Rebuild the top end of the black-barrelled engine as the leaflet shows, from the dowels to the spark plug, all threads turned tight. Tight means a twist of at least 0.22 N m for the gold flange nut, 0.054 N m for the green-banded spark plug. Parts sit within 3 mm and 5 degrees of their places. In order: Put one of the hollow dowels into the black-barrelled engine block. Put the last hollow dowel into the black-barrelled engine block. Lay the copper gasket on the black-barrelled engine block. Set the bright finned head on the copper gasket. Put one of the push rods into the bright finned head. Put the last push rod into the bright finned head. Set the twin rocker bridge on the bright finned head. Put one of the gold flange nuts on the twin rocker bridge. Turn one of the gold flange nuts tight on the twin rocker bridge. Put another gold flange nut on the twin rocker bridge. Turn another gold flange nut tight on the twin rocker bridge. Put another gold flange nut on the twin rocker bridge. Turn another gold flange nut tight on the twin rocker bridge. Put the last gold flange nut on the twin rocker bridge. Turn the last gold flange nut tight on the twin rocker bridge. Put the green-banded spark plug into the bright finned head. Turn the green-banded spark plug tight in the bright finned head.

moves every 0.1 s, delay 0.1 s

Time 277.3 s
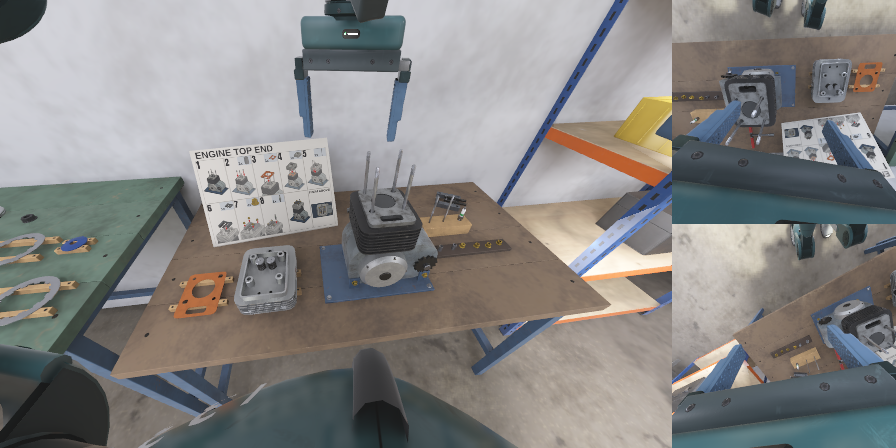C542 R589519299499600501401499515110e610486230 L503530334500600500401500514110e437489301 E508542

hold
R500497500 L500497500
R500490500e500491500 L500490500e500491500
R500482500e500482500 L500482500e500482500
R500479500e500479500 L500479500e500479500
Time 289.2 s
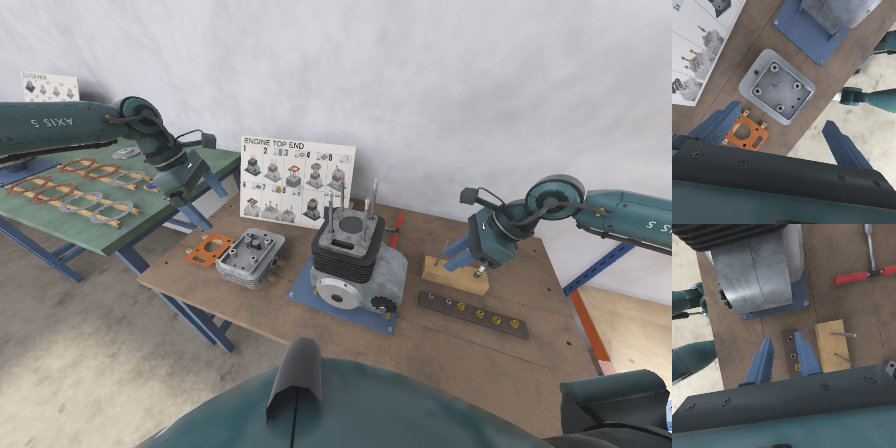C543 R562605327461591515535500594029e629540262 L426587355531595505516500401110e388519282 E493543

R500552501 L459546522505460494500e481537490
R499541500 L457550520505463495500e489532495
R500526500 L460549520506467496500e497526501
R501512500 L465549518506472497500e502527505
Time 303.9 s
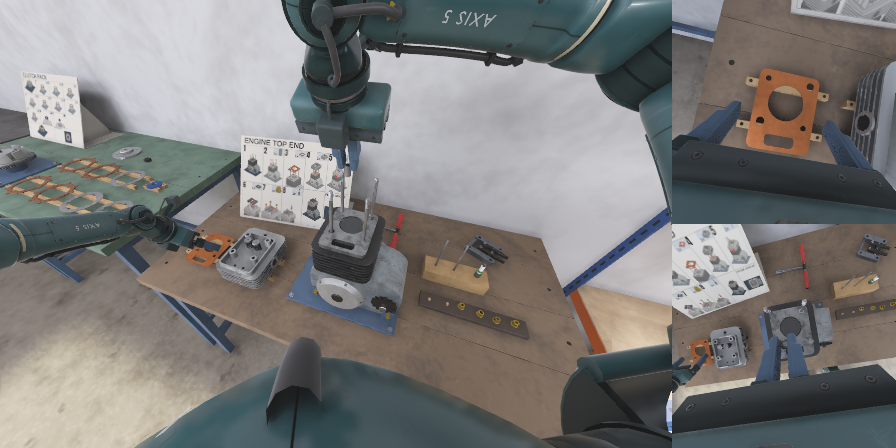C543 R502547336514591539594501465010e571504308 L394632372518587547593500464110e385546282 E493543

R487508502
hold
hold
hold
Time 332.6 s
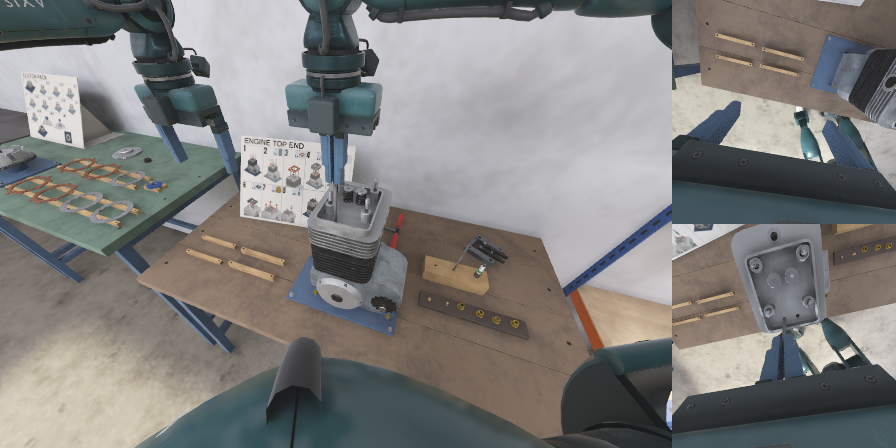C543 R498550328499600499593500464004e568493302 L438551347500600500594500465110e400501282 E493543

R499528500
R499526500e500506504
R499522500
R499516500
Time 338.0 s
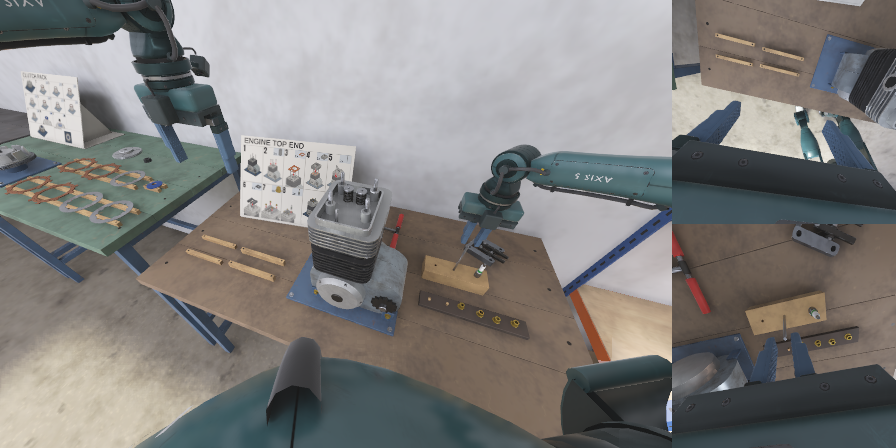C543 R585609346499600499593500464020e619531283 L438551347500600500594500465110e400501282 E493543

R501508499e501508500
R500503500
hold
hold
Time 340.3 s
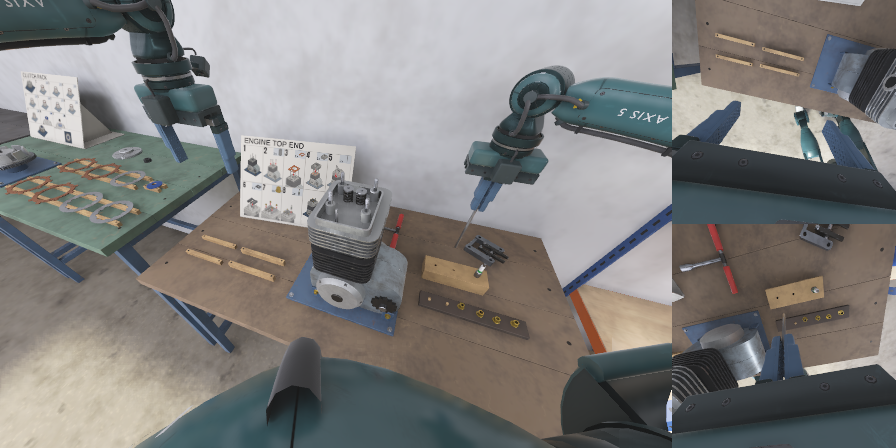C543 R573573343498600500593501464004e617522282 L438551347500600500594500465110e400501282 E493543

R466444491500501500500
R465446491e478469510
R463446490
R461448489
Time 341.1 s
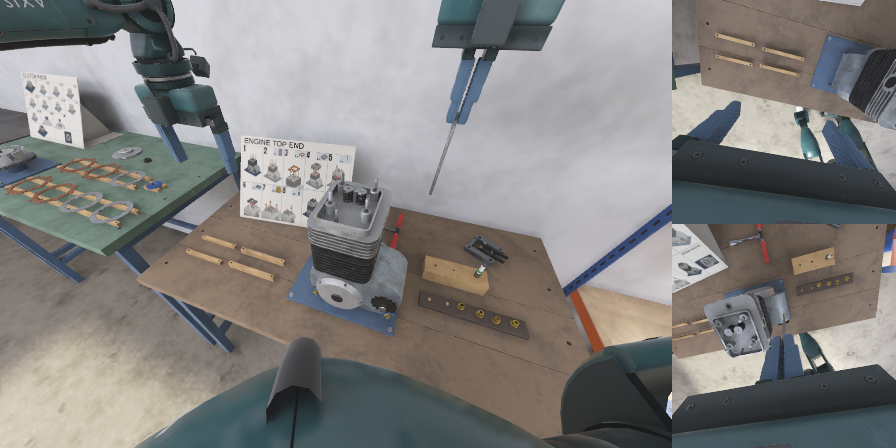C543 R539526334498600499593501464004e595496290 L438551347500600500594500465110e400501282 E493543

R443490485e460482507
R448513487e469492509
R455530488
R470533492
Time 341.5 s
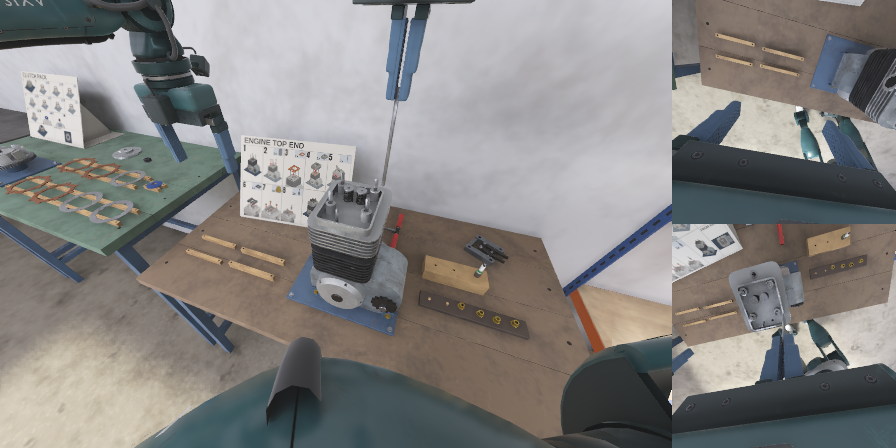C543 R515521328499600499593501463004e578487293 L438551347500600500594500465110e400501282 E493543

R484525496
R494514498
hold
hold
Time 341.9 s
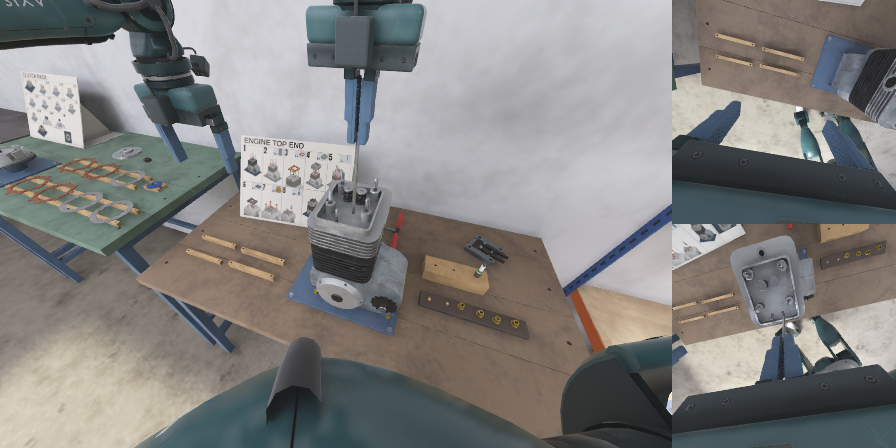C543 R506532326498600499593501463004e574488296 L438551347500600500594500465110e400501282 E493543

R500500501
R499501500
R498506499
R496511499
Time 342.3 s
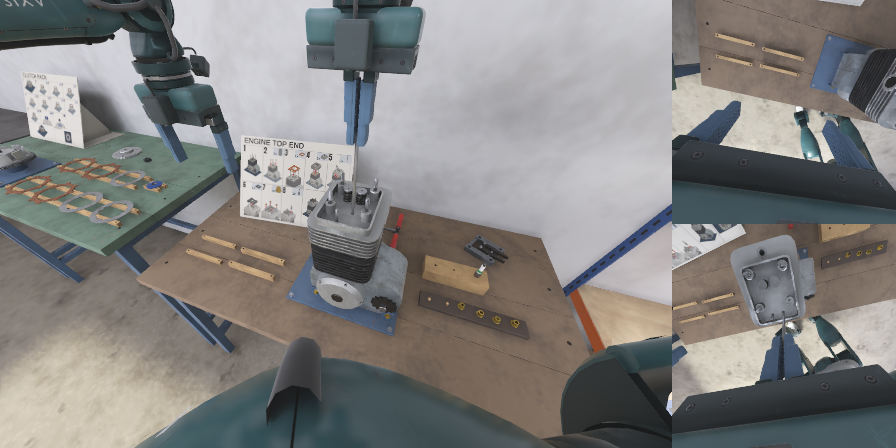C543 R506532326498600499593501463004e574489296 L438551347500600500594500465110e400501282 E493543

R497515499
R499515499
R500512500
R500511500
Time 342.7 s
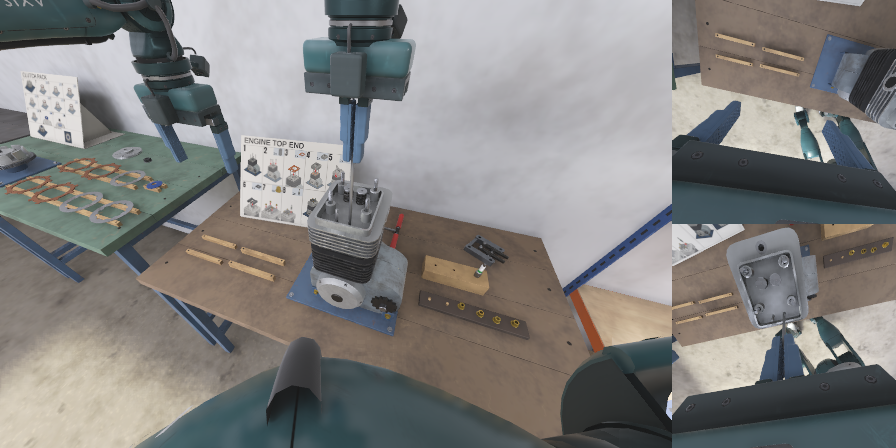C543 R505538325498600499593501463004e574490298 L438551347500600500594500465110e400501282 E493543

R500515500
R500519500
R500523500
R500528500500499501500
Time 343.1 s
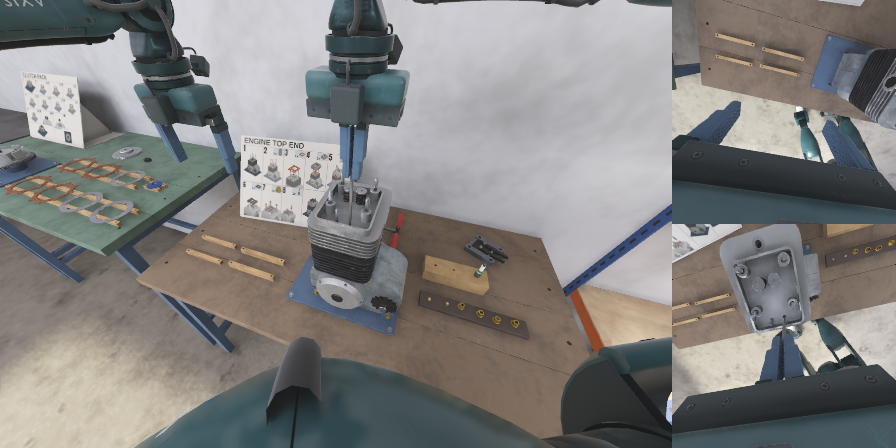C543 R505546325498600499593501463004e575492299 L438551347500600500594500465110e400501282 E493543

R500529500e502507505
R500528500
R499526500
R499523500
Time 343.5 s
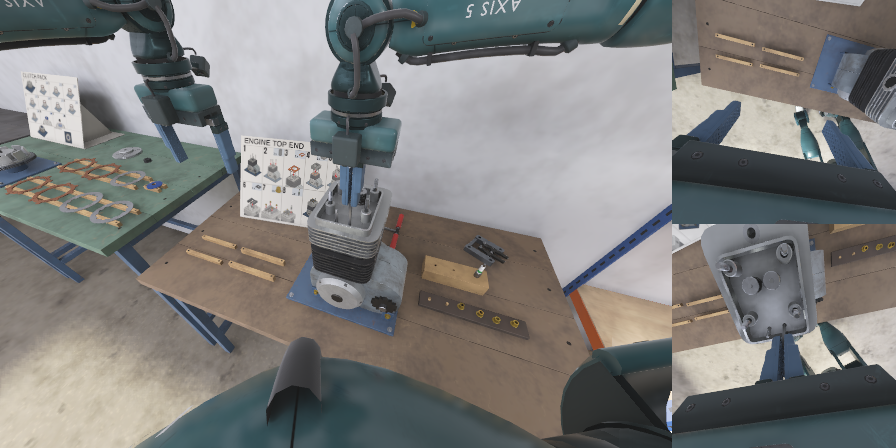C543 R505559325498600499593502464004e576496302 L438551347500600500594500465110e400501282 E493543

R499516500
R500510500
R500508500
R499508500
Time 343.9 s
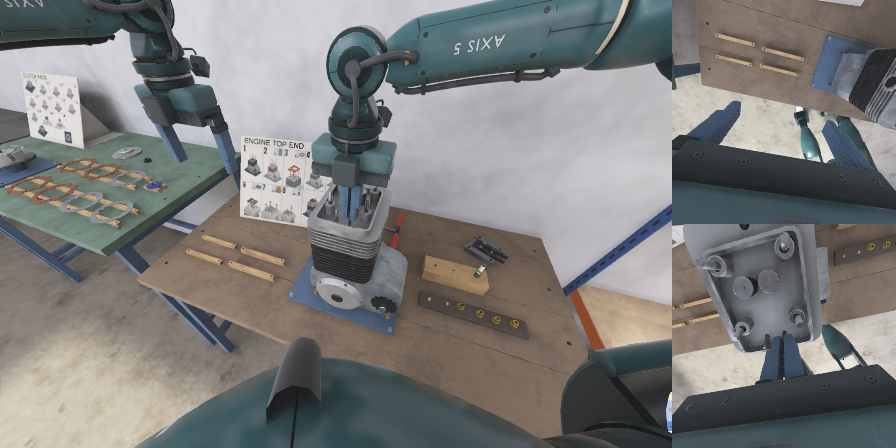C543 R505565325498600499593502464004e576499303 L438551347500600500594500465110e400501282 E493543

hold
hold
hold
R500500500
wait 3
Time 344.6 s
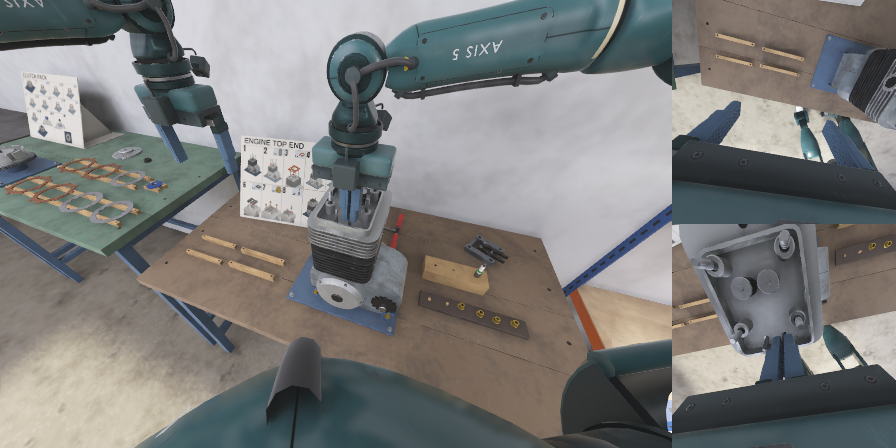C543 R505566325498600499593501464004e576499304 L438551347500600500594500465110e400501282 E493543

R499500500500500500512
hold
hold
hold
hold
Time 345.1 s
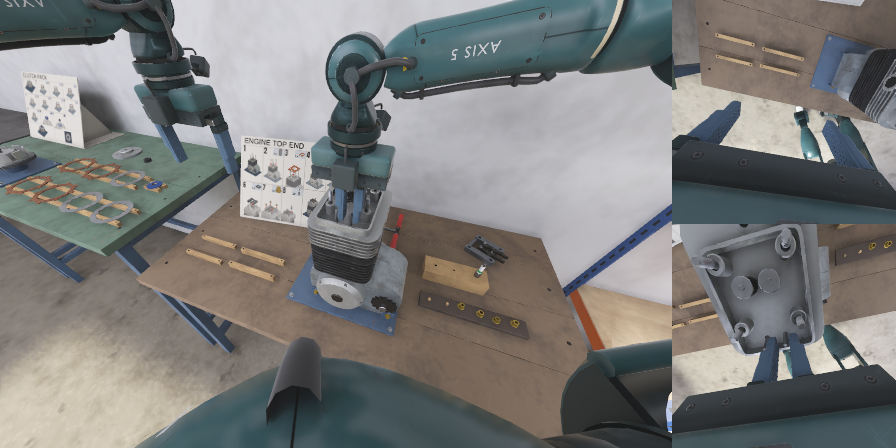C543 R505566325498600499593501464016e576499304 L438551347500600500594500465110e400501282 E493543

hold
R501499500
R501491500
R501481501500500500540
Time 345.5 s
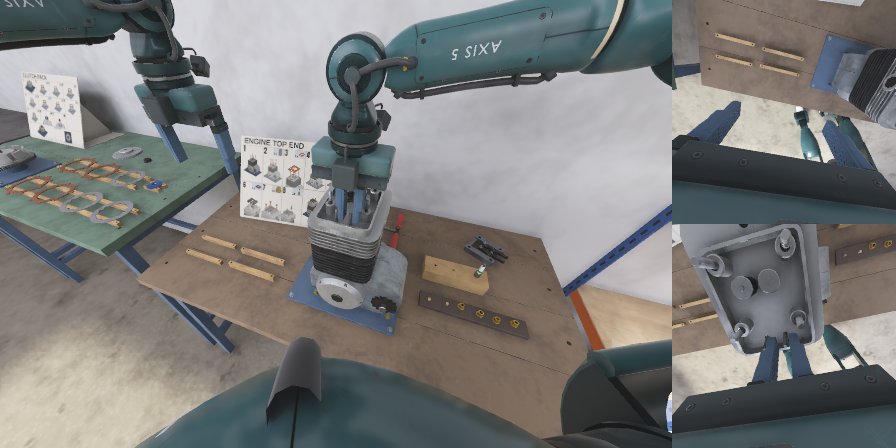C543 R505566325498600499593501464016e576499304 L438551347500600500594500465110e400501282 E493543

R507470503500499500540
R516464506501497499540
R531471512502495499540
R545484518503494499540
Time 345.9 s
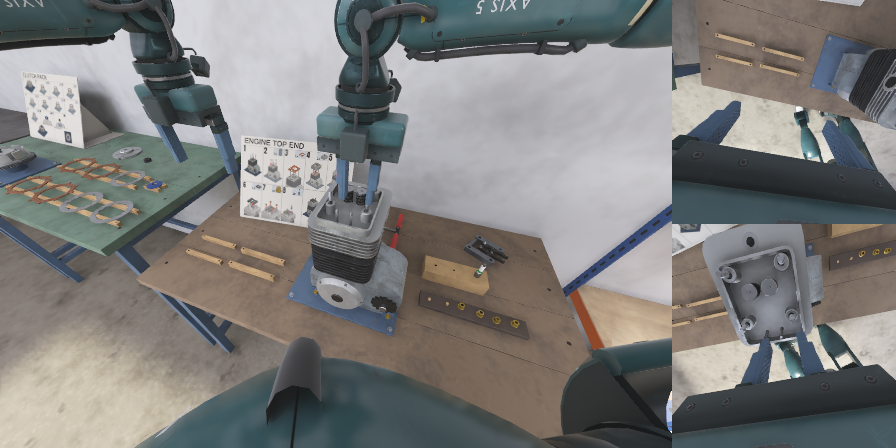C543 R508554327498600500594501466038e579496300 L438551347500600500594500465110e400501282 E493543

R555497522503492499540
R559506523503491499540e540516485
R558513523504490498539e538518484
R557517523505489498500e536522483
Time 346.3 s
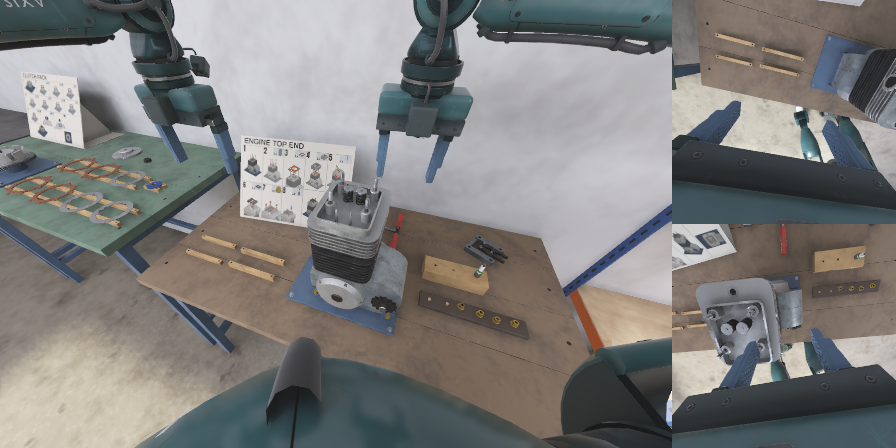C543 R531551335499600504597502477074e595501294 L438551347500600500594500465110e400501282 E493543

R556522522505488499500e535526482
R555526522506487499500e532526481
R553528522506486499500
R551530522506486500500
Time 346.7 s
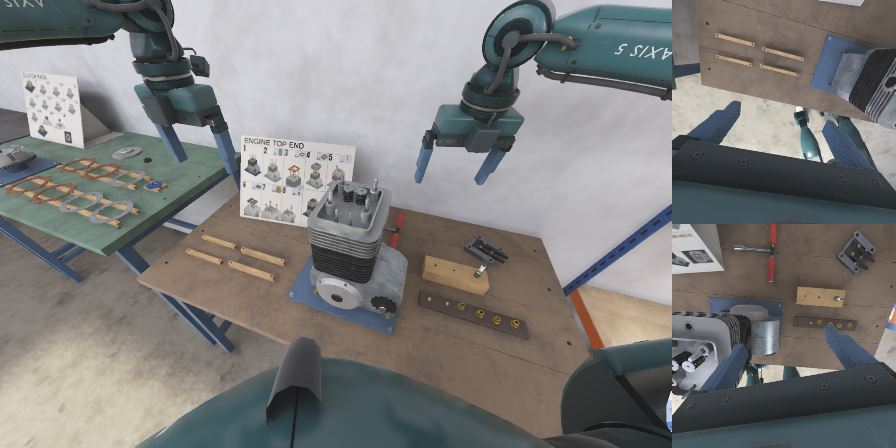C543 R556561345499599513600502496104e611512286 L438551347500600500594500465110e400501282 E493543

R550534521507485500500
R549536520507484501500
R546537520507485501500
R545540519506485501500
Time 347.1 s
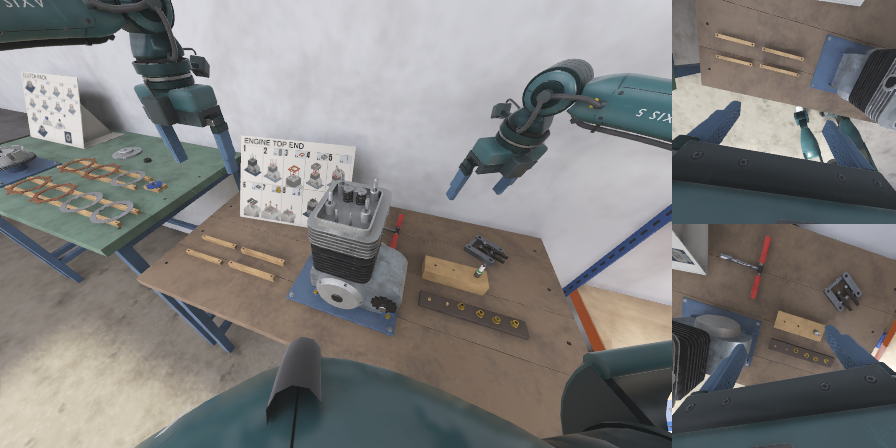C543 R579576353494597522598502518104e621524278 L438551347500600500594500465110e400501282 E493543

R541542518506486502500
R540545518506487503500
R538547517505487503500e500511502
R535548516505488502500e497510508
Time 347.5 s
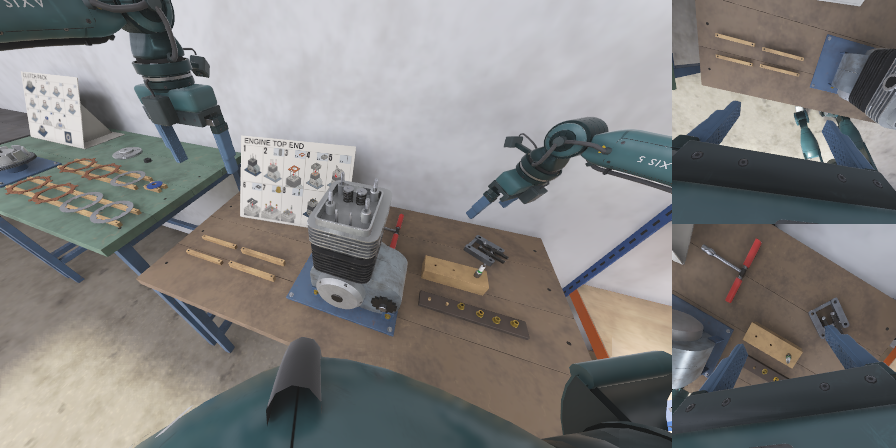C543 R599595361487595529592501539104e624533273 L438551347500600500594500465110e400501282 E493543

R533550515505490502500e494514515
R530552514504491503500e490517520
R527552513503492503500
R524550512503493503500
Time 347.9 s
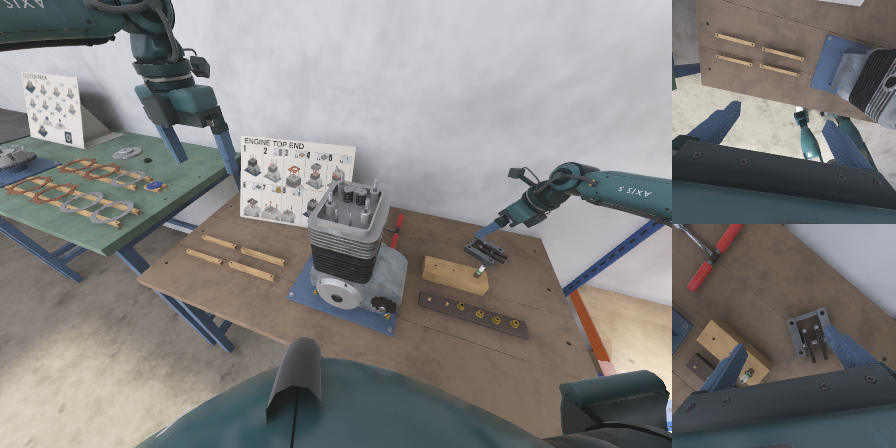C543 R614616367479593532585501553104e622539279 L438551347500600500594500465110e400501282 E493543

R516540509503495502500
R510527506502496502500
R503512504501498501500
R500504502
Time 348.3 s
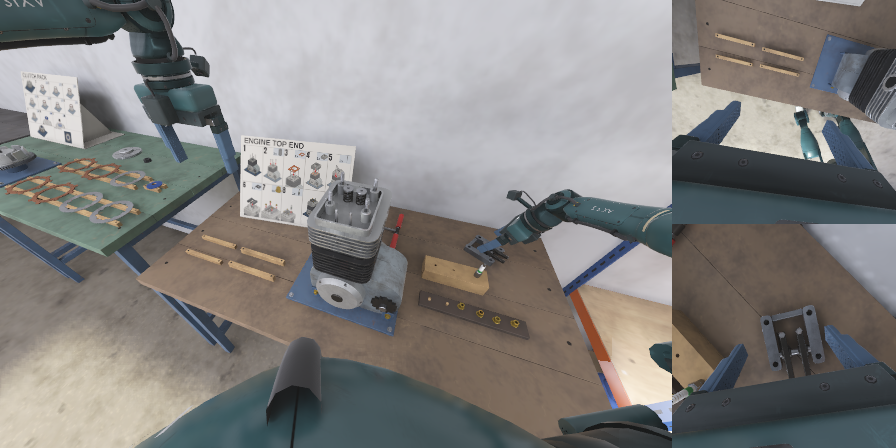C543 R624633370474591533580501560104e614550288 L438551347500600500594500465110e400501282 E493543

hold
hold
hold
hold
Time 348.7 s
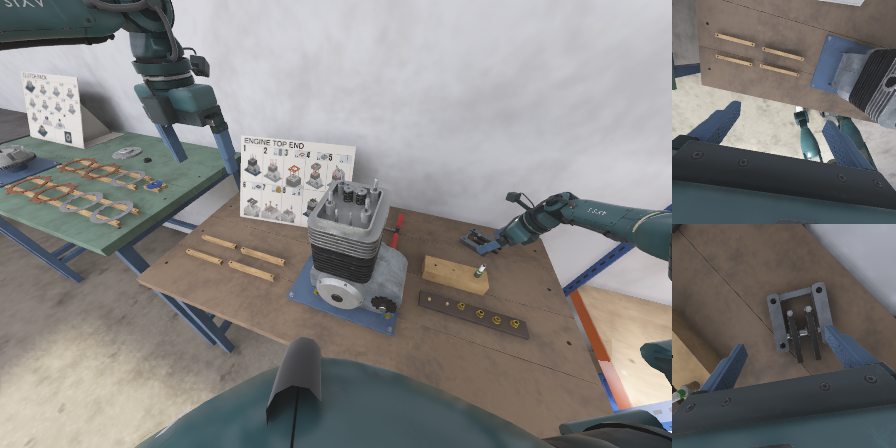C543 R624634370474591533580500561104e614552289 L438551347500600500594500465110e400501282 E493543

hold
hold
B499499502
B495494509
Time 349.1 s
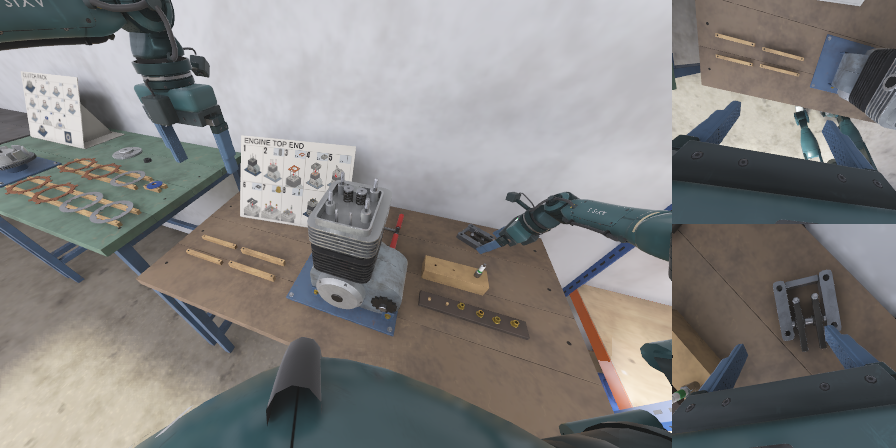C543 R624634370474591533580500561104e614551289 L438551347500600500594500465110e400501282 E493543

B490487520
B484479531
B480473540
B477469546
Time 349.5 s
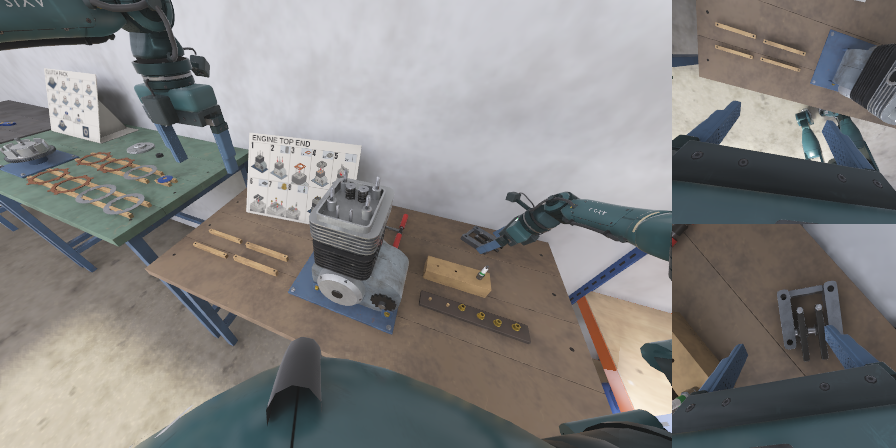C543 R624634370475591533580500560104e614551289 L438551347500600500594500465110e400501282 E493543

B476467549
B476468548
B478470545
B481475538
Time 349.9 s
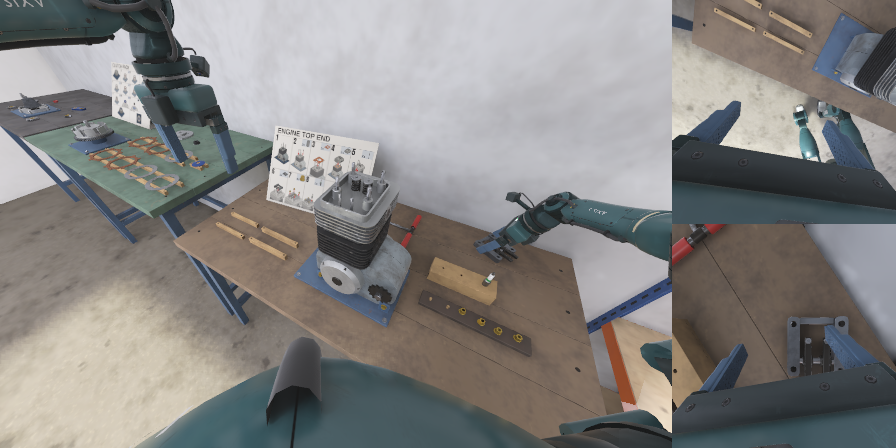C543 R624634370474591533580500560104e614551289 L438551347500600500594500465110e400501282 E493543

B485481529
B490488519
hold
hold
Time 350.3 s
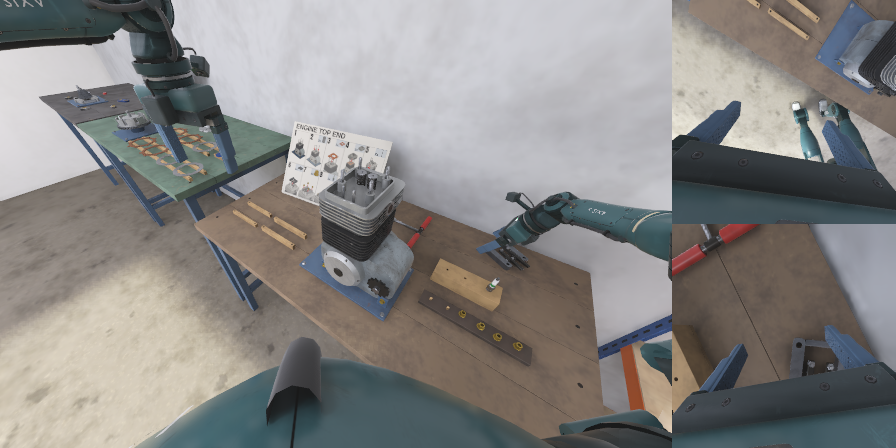C543 R624634370474591533580500560104e614551289 L438551347500600500594500465110e400501282 E493543

hold
hold
hold
hold
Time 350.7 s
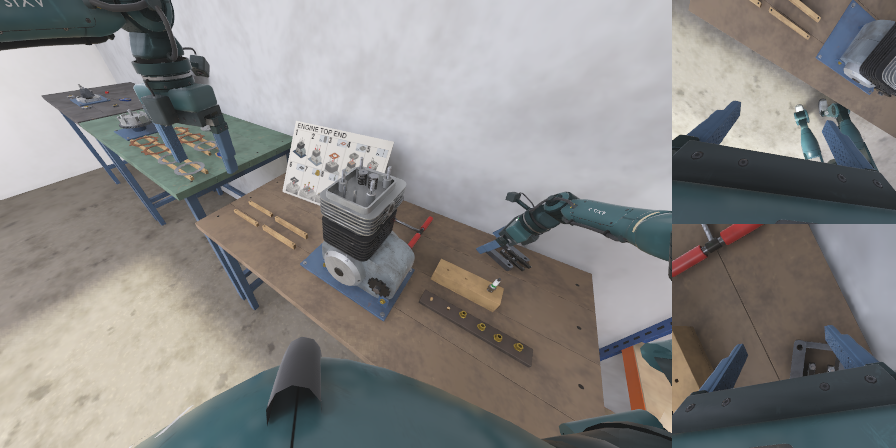C543 R624634370474591533580500561104e614551289 L438551347500600500594500465110e400501282 E493543

hold
R508500496501504501500
R518500492503509502500
R528499489505515503500
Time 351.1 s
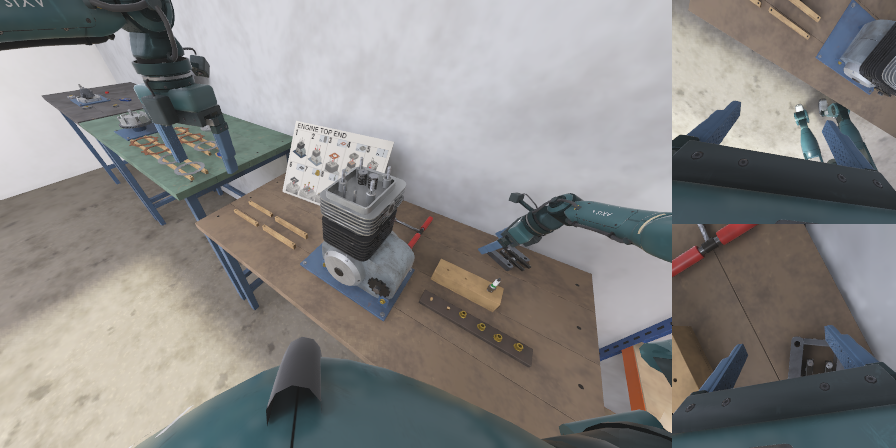C543 R626634369475590535582500557104e615551288 L438551347500600500594500465110e400501282 E493543

R533498487507520504500
R529499488506518503500
R522500490504512502500
R512499495502505501500
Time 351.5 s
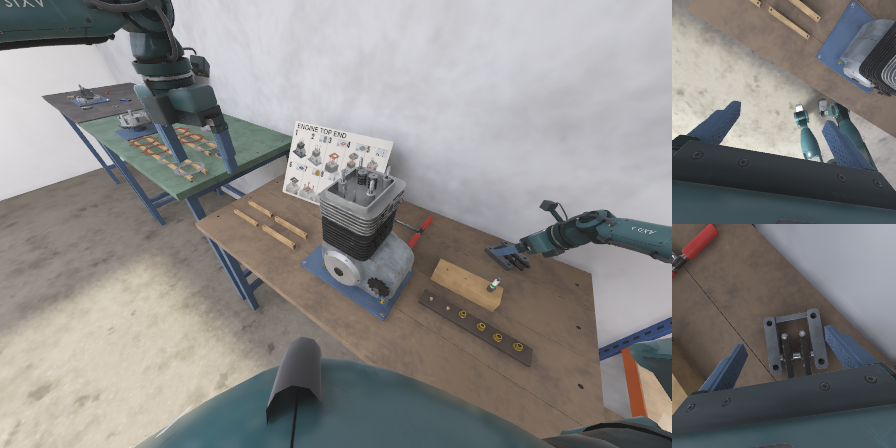C543 R639634364482586549594500535104e621550278 L438551347500600500594500465110e400501282 E493543

R504500498
R500500500500500500500
hold
R500501501
R500508502
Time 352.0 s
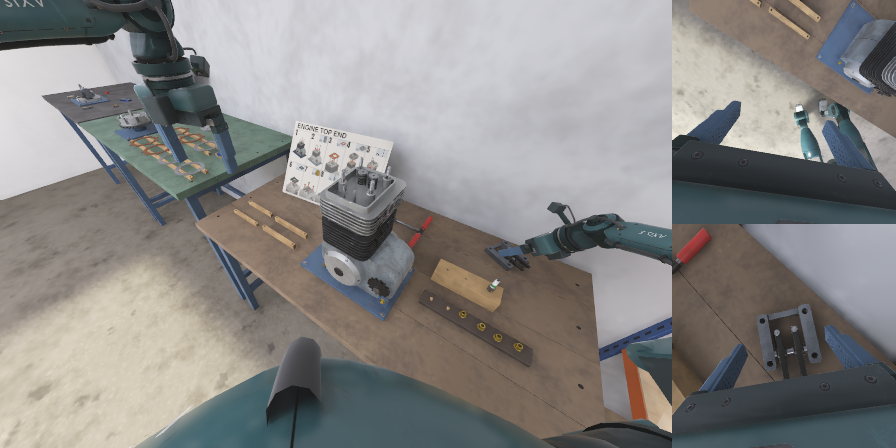C543 R641634363483585550595500532104e622550276 L438551347500600500594500465110e400501282 E493543

R501515504
R501519503
R500520501
R500515500
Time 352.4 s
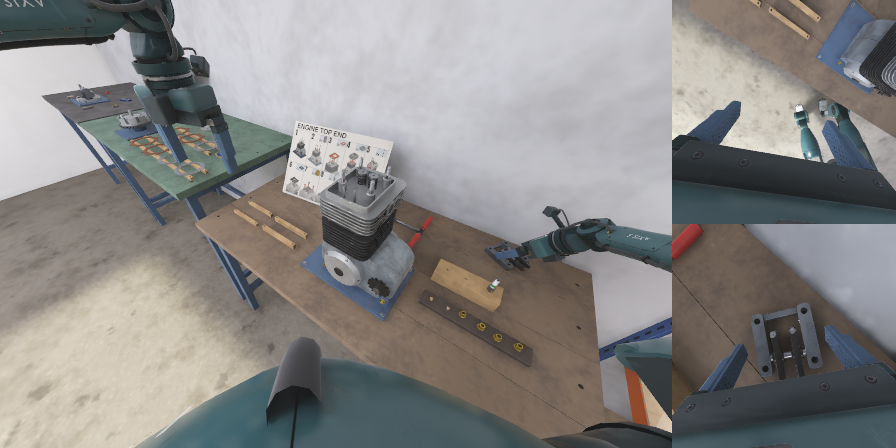C543 R641639364483585550595500532104e620554280 L438551347500600500594500465110e400501282 E493543

R500509500
R500504500
hold
hold
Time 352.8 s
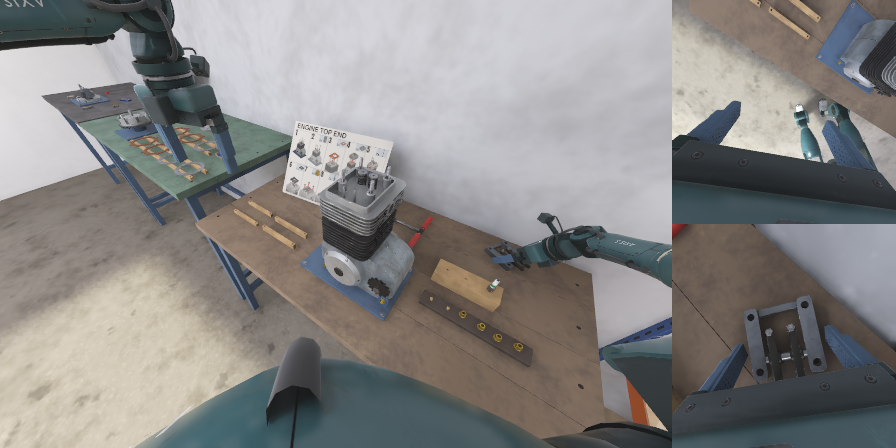C543 R641644364483585550595500532104e618558281 L438551347500600500594500465110e400501282 E493543

R500500500500500500477
hold
hold
hold
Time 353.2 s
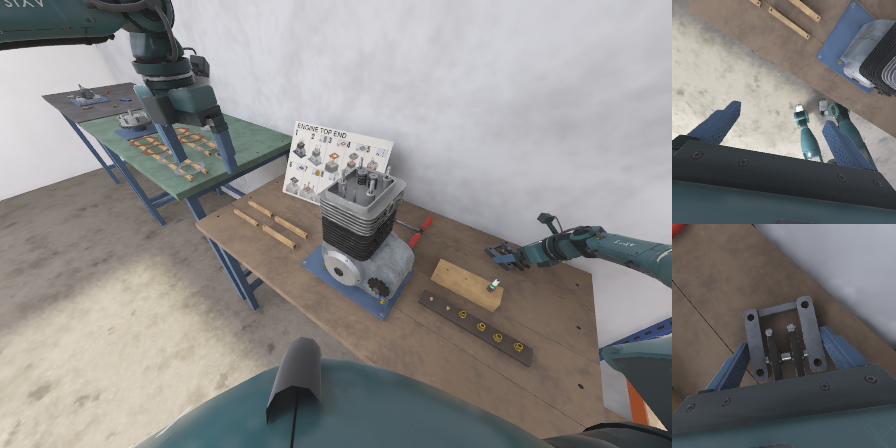C543 R641644364483585550595500532089e618558281 L438551347500600500594500465110e400501282 E493543

hold
hold
hold
R500500500500500500490
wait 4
R500490500500501500500
R499477500
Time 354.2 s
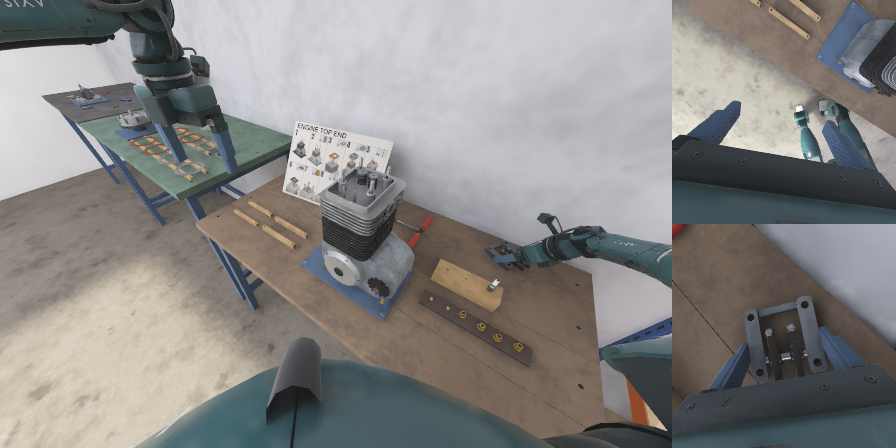C543 R641643364483585550595500532088e618558281 L438551347500600500594500465110e400501282 E493543

R496460500500503499500
R489449499500505499500
R481443498500507500500
R474443498500508500500
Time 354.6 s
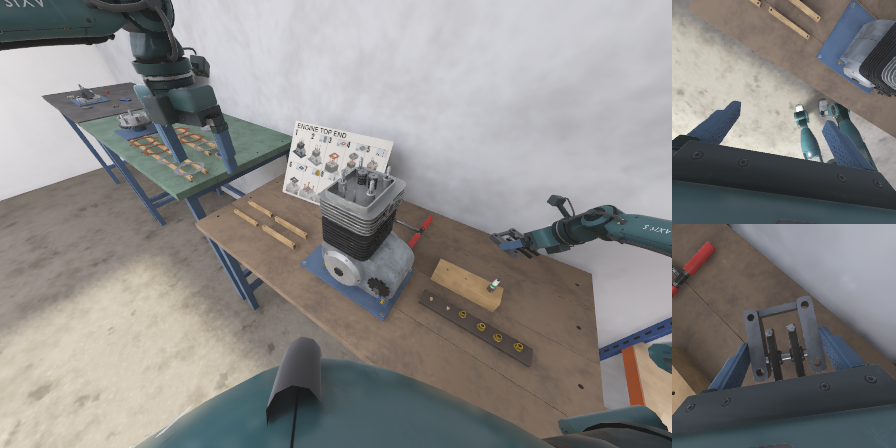C543 R637626363487585551596499526088e624546274 L438551347500600500594500465110e400501282 E493543

R468445498501509500500
R465448497501509500500
R462450497500510500500
R459451498500511500500
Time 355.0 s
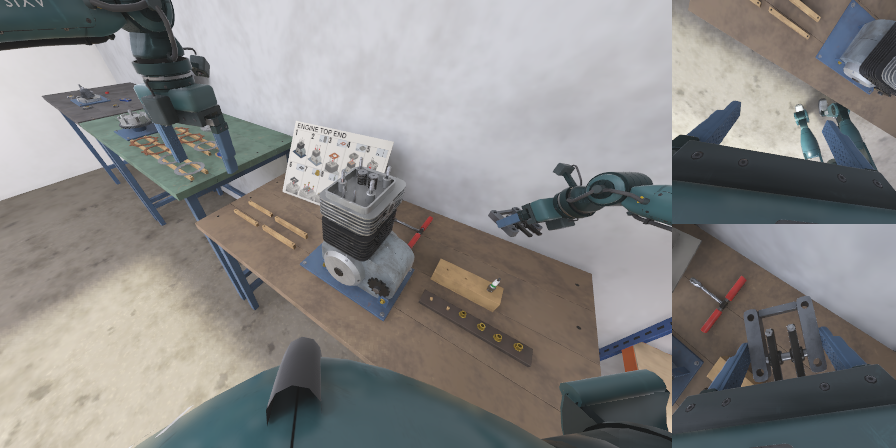C543 R623603363493585552599500513088e629540262 L438551347500600500594500465110e400501282 E493543

R457453498500512500500
R456455497500513500500
R453457496500514500500e494487516
R451459496500514500500e491481523
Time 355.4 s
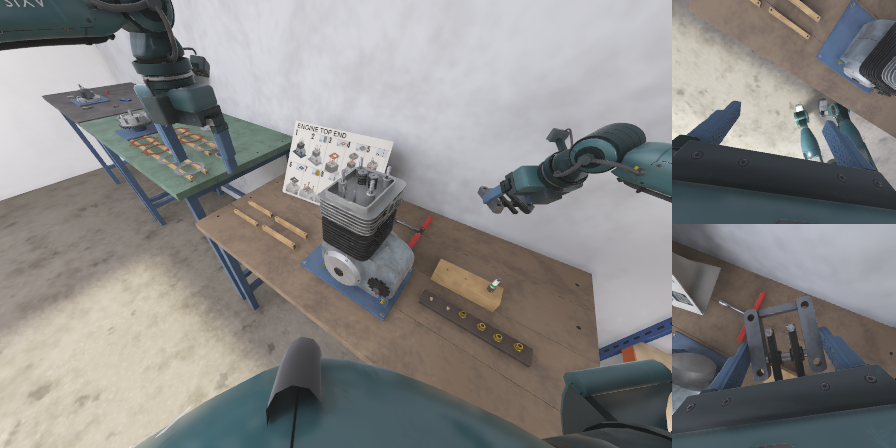C543 R603584362503585552600500494088e629537262 L438551347500600500594500465110e400501282 E493543

R450461496500514500500
R450464496500514500500
R448465496500513500500
R446467496500513501500
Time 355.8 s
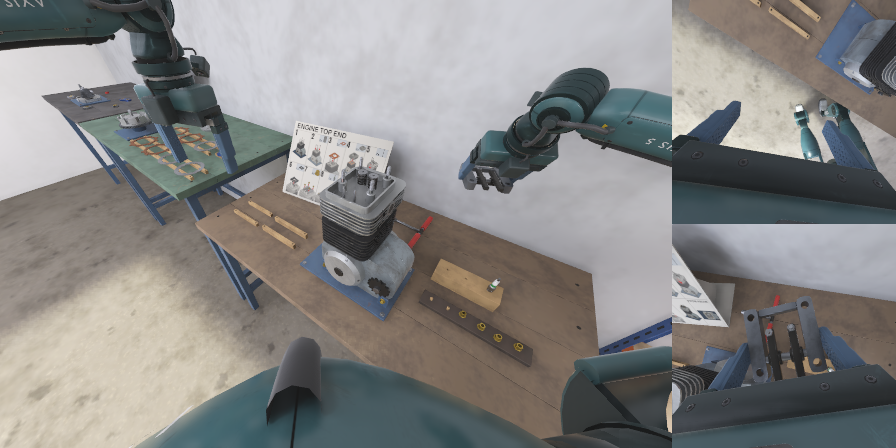C543 R582567360514585550596500473088e623529274 L438551347500600500594500465110e400501282 E493543

R444470495500513501500e466469537
R444472495500512500500e461468535
R442475495501511500500e457471533
R441479495501510501500e452474531
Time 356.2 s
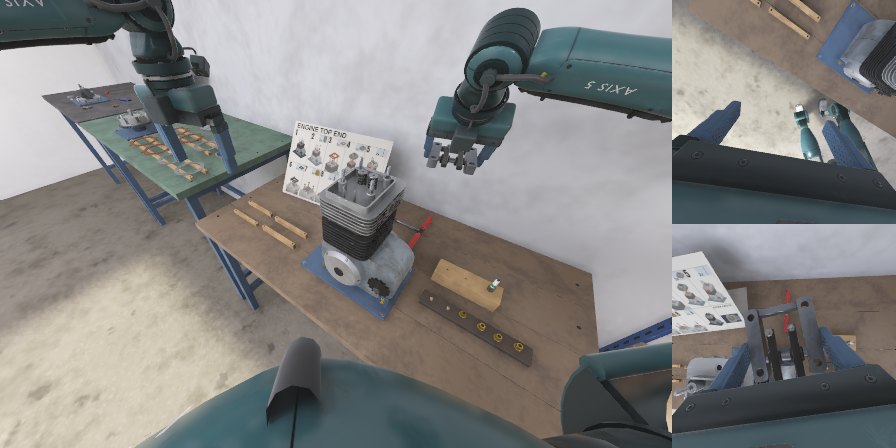C543 R557554359523586547589500455088e609516290 L438551347500600500594500465110e400501282 E493543

R441484495500509501500e449478527
R439489494500508500500e445482524
R440497494500507500500e445488521
R446504495500506501500e450494517
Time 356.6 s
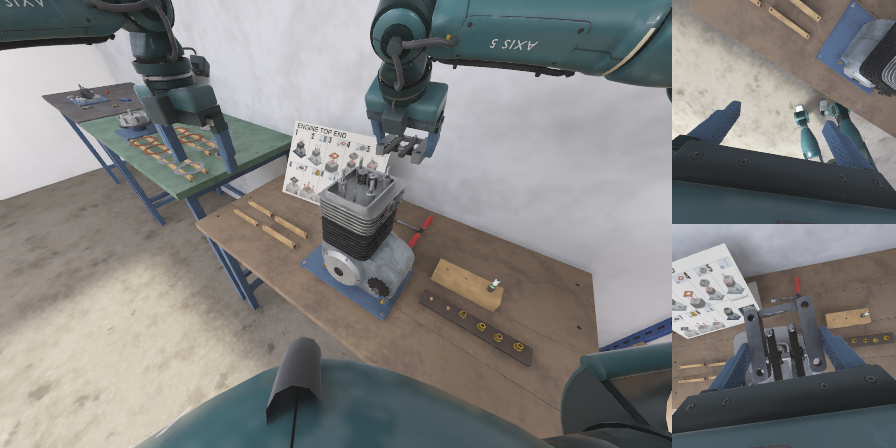C543 R530548357529586543582501443088e586506303 L438551347500600500594500465110e400501282 E493543

R460507497501504501500
R474507498501503500500
R488504499
hold
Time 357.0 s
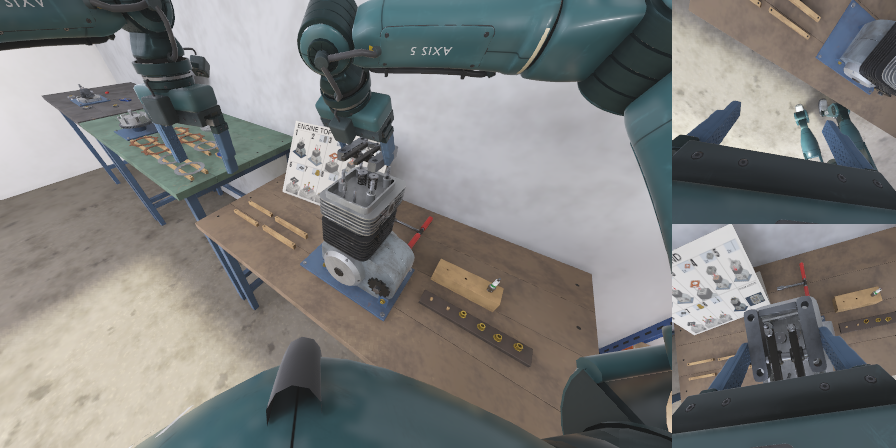C543 R515552356532585541578501438088e569505309 L438551347500600500594500465110e400501282 E493543

hold
hold
hold
R501504496
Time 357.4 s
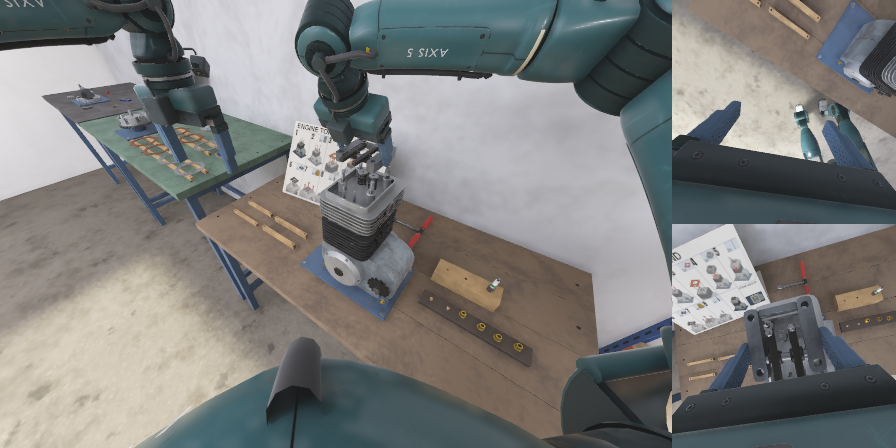C543 R514552356531585541578501438088e568505309 L438551347500600500594500465110e400501282 E493543

R502509493
R502511495
R501510499
R500510500
